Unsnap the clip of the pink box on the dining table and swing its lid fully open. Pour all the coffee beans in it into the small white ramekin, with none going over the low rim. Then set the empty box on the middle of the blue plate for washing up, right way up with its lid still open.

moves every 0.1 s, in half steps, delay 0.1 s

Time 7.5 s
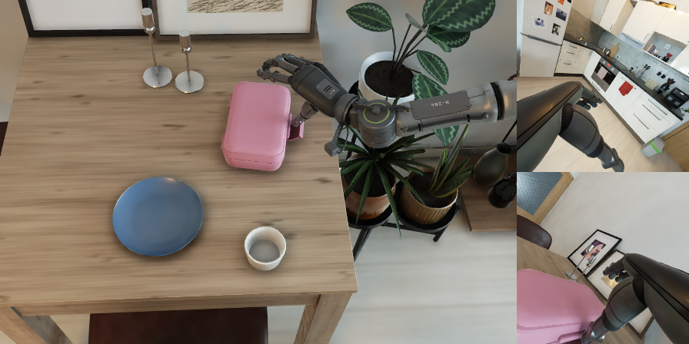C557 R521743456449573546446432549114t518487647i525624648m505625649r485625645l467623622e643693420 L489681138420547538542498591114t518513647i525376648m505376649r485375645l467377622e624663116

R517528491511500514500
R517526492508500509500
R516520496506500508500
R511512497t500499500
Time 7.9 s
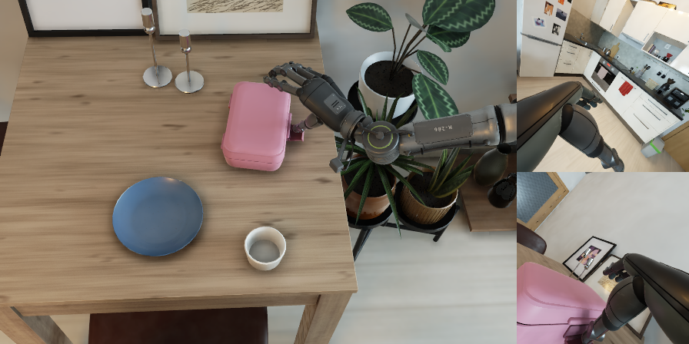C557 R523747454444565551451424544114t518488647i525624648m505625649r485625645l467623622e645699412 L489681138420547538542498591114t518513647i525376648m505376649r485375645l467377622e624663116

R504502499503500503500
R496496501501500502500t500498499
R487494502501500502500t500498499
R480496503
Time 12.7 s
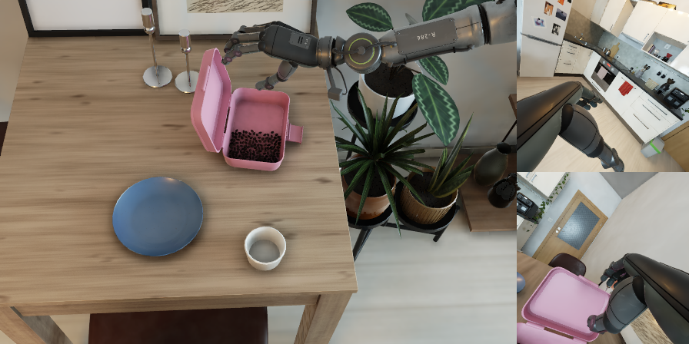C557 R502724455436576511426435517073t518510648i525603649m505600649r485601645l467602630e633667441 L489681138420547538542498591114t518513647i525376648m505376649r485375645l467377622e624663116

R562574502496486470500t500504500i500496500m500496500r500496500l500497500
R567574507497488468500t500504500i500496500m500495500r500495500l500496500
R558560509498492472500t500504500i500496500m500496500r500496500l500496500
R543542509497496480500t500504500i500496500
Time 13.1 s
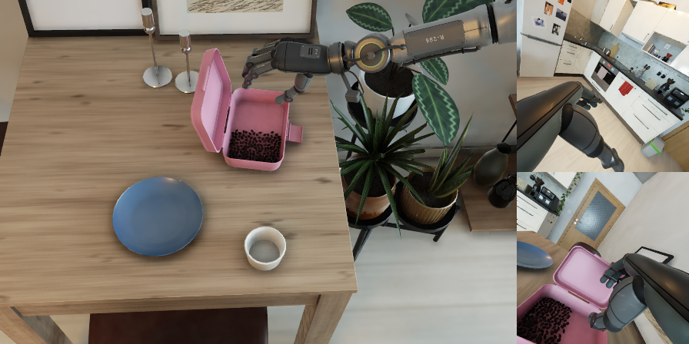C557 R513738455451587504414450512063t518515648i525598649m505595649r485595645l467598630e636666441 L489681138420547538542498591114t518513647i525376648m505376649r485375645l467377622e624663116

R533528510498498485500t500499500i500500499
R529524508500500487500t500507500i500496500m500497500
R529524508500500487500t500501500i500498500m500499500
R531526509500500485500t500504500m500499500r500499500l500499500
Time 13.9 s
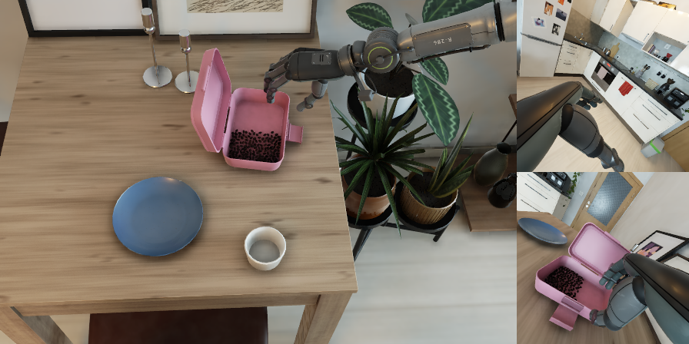C557 R524749458466594503407466511054t518520648i525592649m505592649r485593645l467595630e639665441 L489681138420547538542498591114t518513647i525376648m505376649r485375645l467377622e624663116

R506502502501500498500
hold
hold
R500504500t500501500i500499500m500499500r500499500l500499500
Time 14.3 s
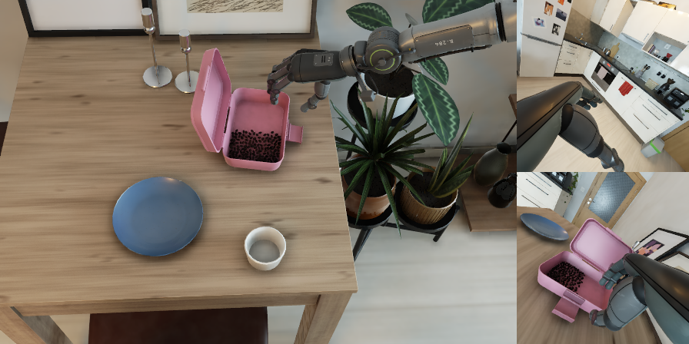C557 R527750459469595504406469511054t518520648i525592649m505592649r485593645l467595630e639665441 L489681138420547538542498591114t518513647i525376648m505376649r485375645l467377622e624663116

R500510500t500505500i500497500r500495500l500496500
R501520498t501518497i500491499m500495499l500496500
R500528500t500502500i500497500m500497500r500498500l500498500
R500534500t499500500i500497500m500495500r500497500l500497500
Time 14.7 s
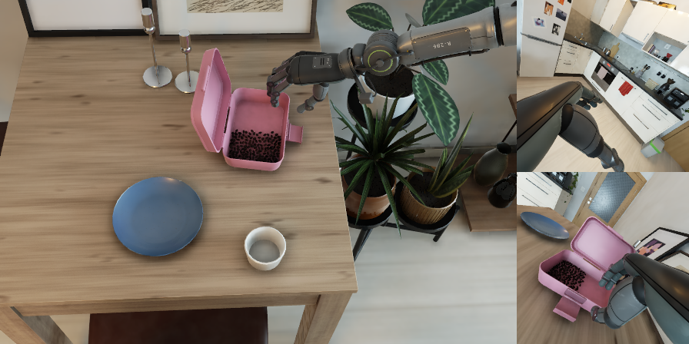C557 R526753459469595504406469511039t519530647i525586649m505589649r485588645l467591630e639667440 L489681138420547538542498591114t518513647i525376648m505376649r485375645l467377622e624663116

R500534500498500499500t500501500i500498500m500499500r500495500l500494500
R500534500t501517496i500491498m500497499r500494500l500494500
R499532502t500500501i500498500m500498500r500499500l500499500
R498532501t499498502i500498501m500496501r500497500l500498500
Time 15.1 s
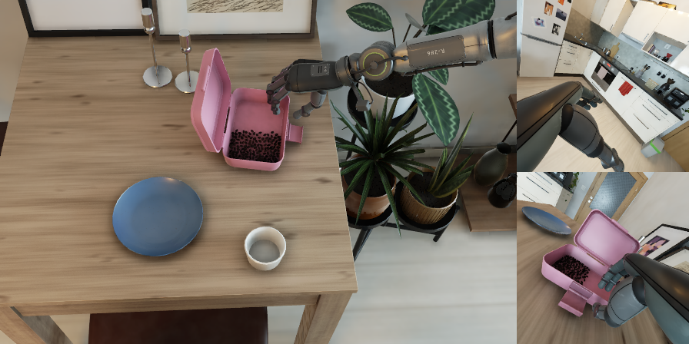C557 R526758459470595503405469511033t519533646i525582648m505586648r485584645l467586630e637673437 L489681138420547538542498591114t518513647i525376648m505376649r485375645l467377622e624663116

R498530501t499497502i500499501m500495501r500495500l500495500
R500522500501500502500t500503500i500496500l500495500
R502512501502500507500t500505500i500495500m500495500r500495500l500495500
R502504499502500509500t500504500i500495500m500495500r500495500l500500499
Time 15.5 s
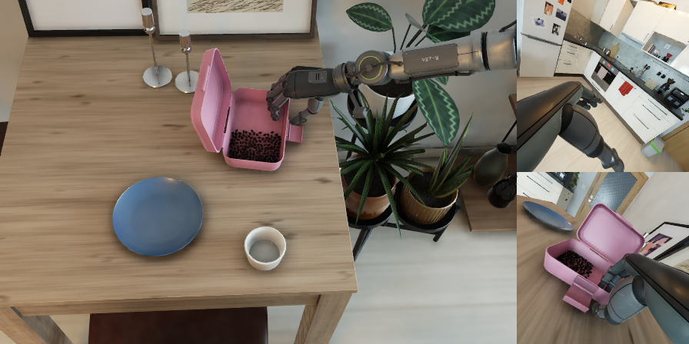C557 R525764459469595503406469511028t518533648i525578649m505580649r486579645l467582630e635679434 L489681138420547538542498591114t518513647i525376648m505376649r485375645l467377622e624663116

R504502499501500511500t500504500i500495500m500495500l500501500
R504502499501500511500t500504500i500495500m500495500r500495500l500501500
R504502499501500511500t500502500i500498500m500498500
R504500501501500511500t501511497i500494498m500496499
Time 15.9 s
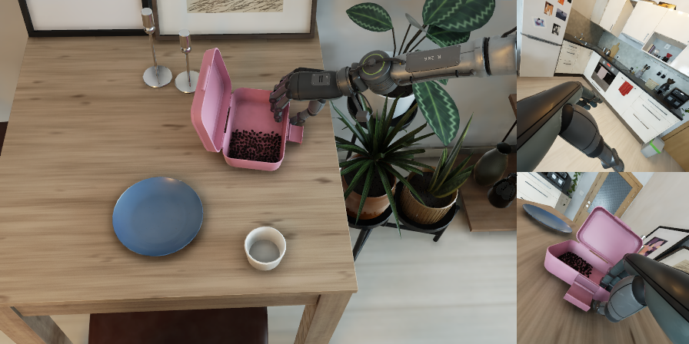C557 R525765459463593504408463510016t518539648i525572649m505574649r485573645l467583630e636680432 L489681138420547538542498591114t518513647i525376648m505376649r485375645l467377622e624663116

R504500501501502511500t502520493i500489496m500494497r500495500l500499500
R502500501502502513500t503531487i499484494m500491496l500498500
R502500501t504531485i499485494m500492497
R502498501502500507500i499484493m500494498l500497500
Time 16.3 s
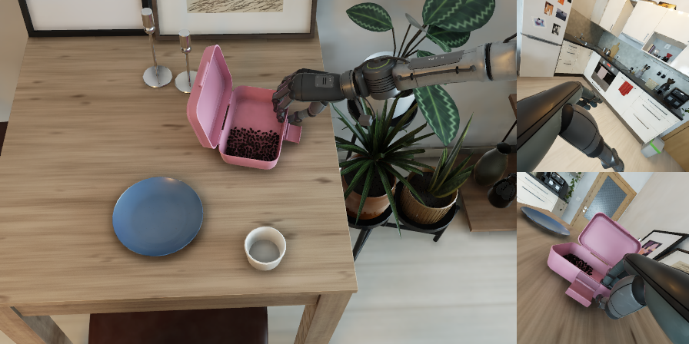C557 R525765459457590505411457511000t519551645i524566647m505567646r485568645l468583630e637682431 L489681138420547538542498591114t518513647i525376648m505376649r485375645l467377622e624663116

Ri500481492m500494498r500498500
Rm500494498l500497500
Rt503527487i499480492m500493498r500498500
Rt502525488i497481492r500498500l499497500
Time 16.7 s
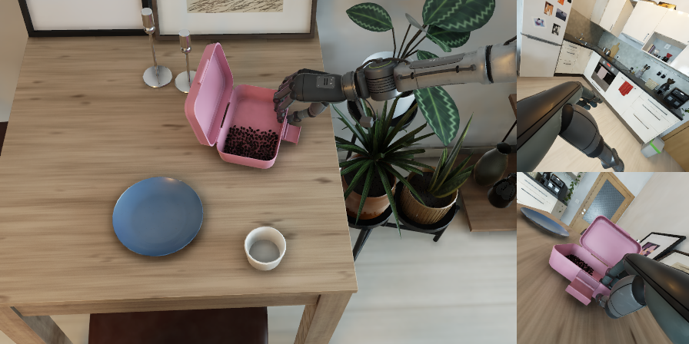C557 R525765459455589505411455510000t520551645i526566648m505566647r486566645l468581630e638683430 L489681138420547538542498591114t518513647i525376648m505376649r485375645l467377622e624663116

R502492499499500504500t501521490i498483493m501496498
R504482499500500508500t502525488i499481492m501495497
R509462492500498513500t503529486i500479491m501494497l500497499
R516438482499492516500
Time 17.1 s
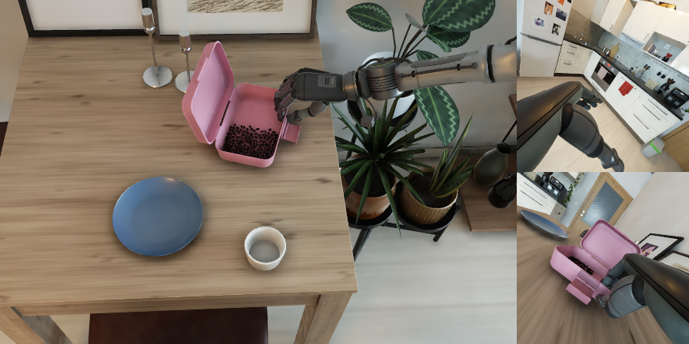C557 R526763459453588505412453510000t519551645i524567648m505565647r486564645l467580630e638683430 L489681138420547538542498591114t518513647i525376648m505376649r485375645l467377622e624663116

R510420467501484519500t502526487r500498500
R493414452501476523500t501528487i497477490l499498500
R467418442505470524500t501529485i496477489m500493497
R446428436507466525500i493477489r500495498
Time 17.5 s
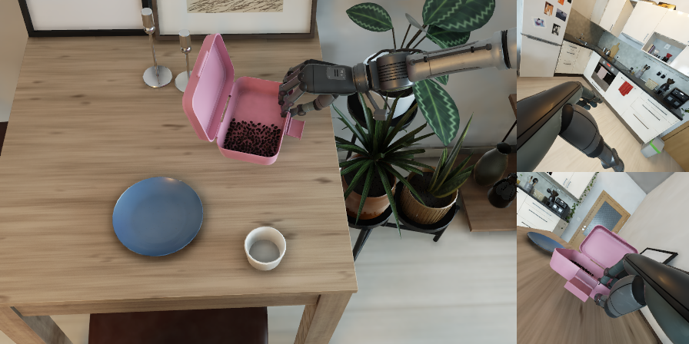C557 R526750453444583500417444501000t523550646i533565649m505564647r486564645l470579630e644675434 L489681138420547538542498591114t518513647i525376648m505376649r485375645l467377622e624663116

R433434437512464524500t499531484i492479490m500495498
R431442436514464523500
R434446433514462523500i501476489r500501500l500498500
R441448432515462521500
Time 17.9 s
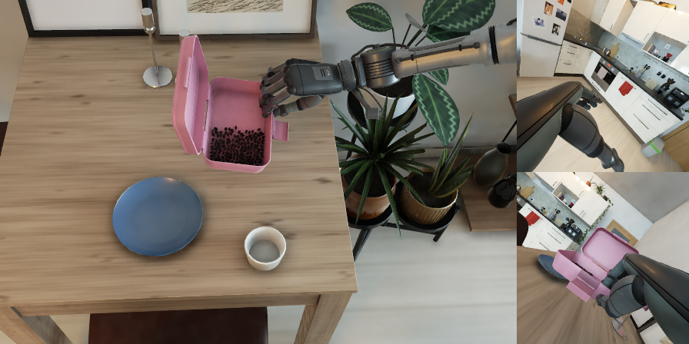C557 R513738441434575493428434479000t518551645i523567649m505564647r485561644l467578630e639675436 L489681138420547538542498591114t518513647i525376648m505376649r485375645l467377622e624663116

R446450430515462521500
R449454431515464519500m500494497r501497499
R453458432516462517500
R457460433516462515500
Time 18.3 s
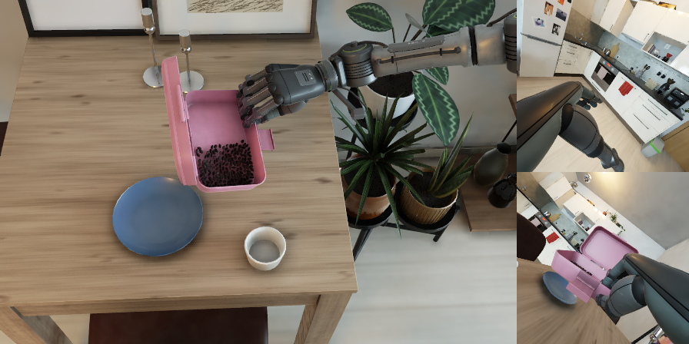C557 R503730428428568485443430457000t519551645i524567649m505564647r486562645l468579630e630677436 L489681138420547538542498591114t518513647i525376648m505376649r485375645l467377622e624663116

R463462435517462513500
R467466436519462514500
R471470437519462512500
R472472440522464511500
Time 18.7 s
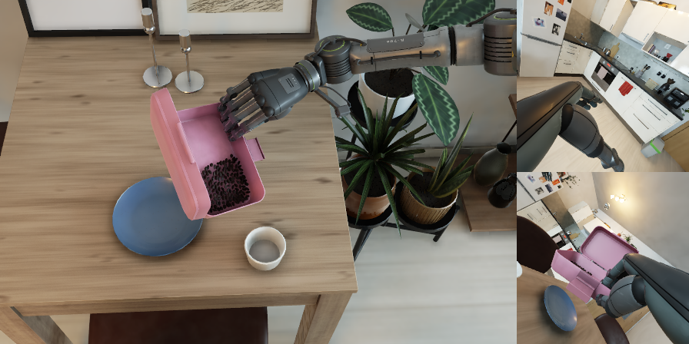C557 R496725417427565477459432439000t519551645i524567649m505564647r486562645l468579630e621679436 L489681138420547538542498591114t518513647i525376648m505376649r485375645l467377622e624663116

R475476445523464507500t503529485m501493496r500499499l499497500
R477480450524464505500
R479484456524466505500
R480486461526466504500r500497499l499496499
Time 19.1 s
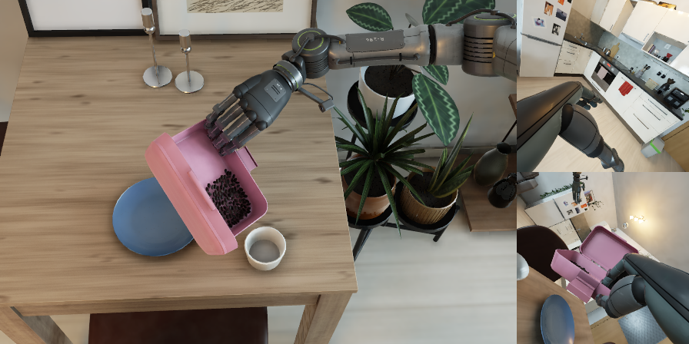C557 R491721406431566470480443420000t519551645i524566649m505564647r486562645l467579630e612680436 L489681138420547538542498591114t518513647i525376648m505376649r485375645l467377622e624663116

R480488467529468502500
R481490473531470501500
R480492482532472499500i499476488r500499500
R481492488532474497500
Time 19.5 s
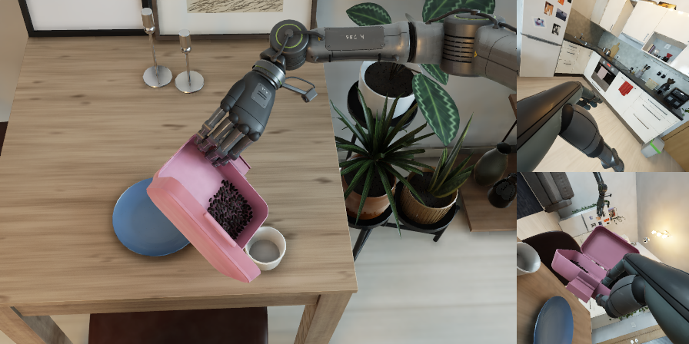C557 R487720400436570470498459409000t519551645i524566649m505564647r485562645l467578630e602680436 L489681138420547538542498591114t518513647i525376648m505376649r485375645l467377622e624663116

R478492496535476496500
R479492502537478496500m500494497r500501500l497497500
R476490510537480494500
R474488517539484495500
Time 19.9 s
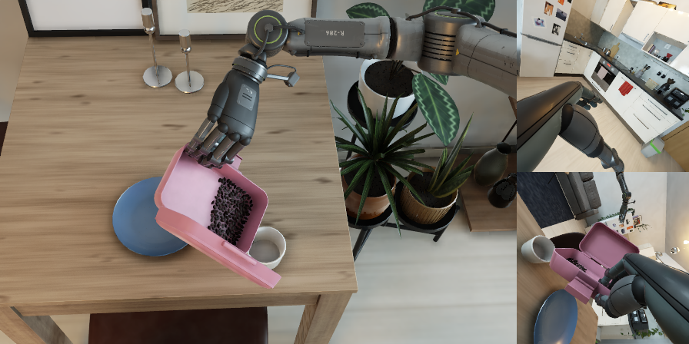C557 R483719400441578478511481403000t520550646i528566649m505564647r485563645l468579630e592679435 L489681138420547538542498591114t518513647i525376648m505376649r485375645l467377622e624663116

R475486522535488494500r500497499l497496500
R479486521529492494500
R487488515520496496500
R495490509t501530485i495476488r500499500l497495499
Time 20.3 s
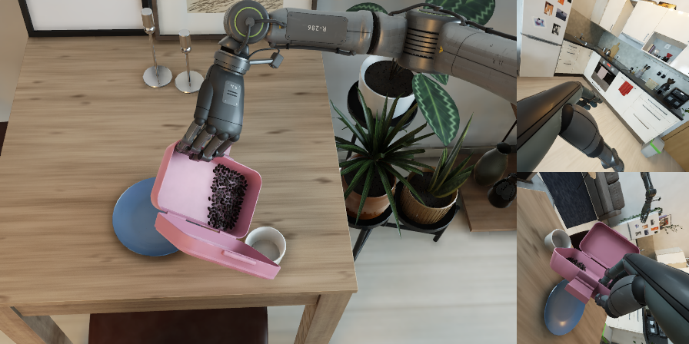C557 R479718404445583491518501402000t520550646i528566649m505564647r485562645l468579630e583677434 L489681138420547538542498591114t518513647i525376648m505376649r485375645l467377622e624663116

hold
Rr500501500
hold
hold
